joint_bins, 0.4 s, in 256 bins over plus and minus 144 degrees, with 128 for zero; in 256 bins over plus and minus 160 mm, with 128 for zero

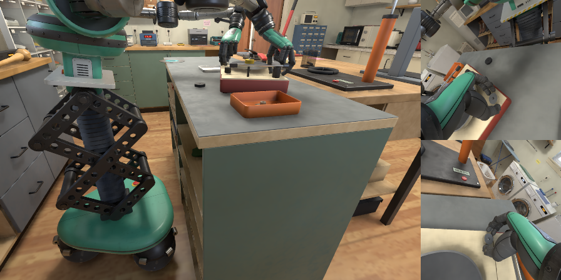R joints 102 44 -95 86 56 -92 98, 620 -282 928, 0 0 -100, 57 -82 0, 31, tips 14 23 124, 24 69 125, 6 69 125, -10 42 58, -22 41 52. L joints 95 0 -77 37 113 -102 -100, 542 -28 931, 0 0 -100, 77 64 0, 31, tips 18 -23 125, 24 -70 126, 6 -69 125, -10 -42 58, -22 -41 52. Torso joints 214. Base. Camera 72 -900 1057, 37 80 -47, 91 -41 1

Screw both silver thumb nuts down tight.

128 128 128 128 128 128 128 141 128 126 128 128 131 128 128 133 128 128 127 131 128 127 132 128 128 128 128 128 128 128 94 127 127 128 128 128 128 128 128 128 128 128 131 129 129 131 128 128 128 128
